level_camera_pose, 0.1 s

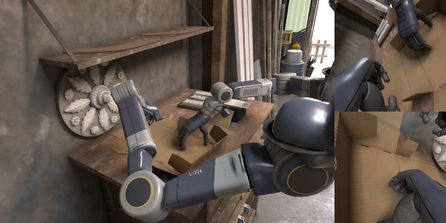R 80 543 825, -1 100 0, -98 -1 -21, 75, tips 15 0 124, 22 91 125, 4 88 124, -12 91 122, -28 93 108. L -104 429 780, -23 94 25, -55 9 -83, 17, tips 16 -23 106, 17 -68 108, 6 -44 74, -10 -40 66, -22 -39 60. Base. Camera 559, -2 42 91, 100 6 0
R520636456499600500402499479075t500500500i500500500m500500500r500500500l500500500 L474607445477594525445509417017t500500500i500500500m500500500r500500500l500500500 B500500500

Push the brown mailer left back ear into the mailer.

R521641457500600500402500479072t501504501i500501500m500502501 L466617448465591523443499418008t501492497i502509496m500500498r500500497l501500498
